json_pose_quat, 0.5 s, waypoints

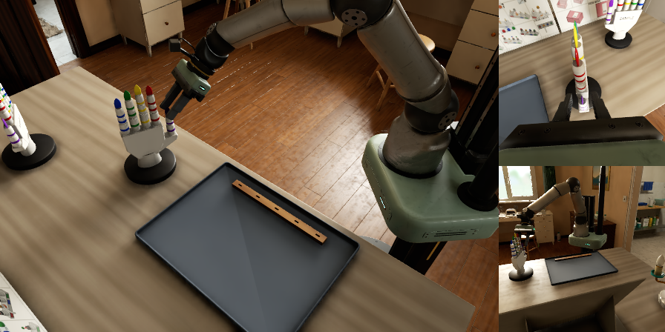R 669 -99 171, 66 28 -70, 39 -92 0, 36. Base. Camera 531 684 743, -6 -70 -71, -100 8 1
{"arm": {"position": [0.669, -0.099, 0.171], "rotation": [0.077, -0.904, -0.184, -0.378], "gripper": 0.036}, "base": [0.000, 0.000, 0.000]}

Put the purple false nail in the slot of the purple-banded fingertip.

{"arm": {"position": [0.639, -0.112, 0.229]}}
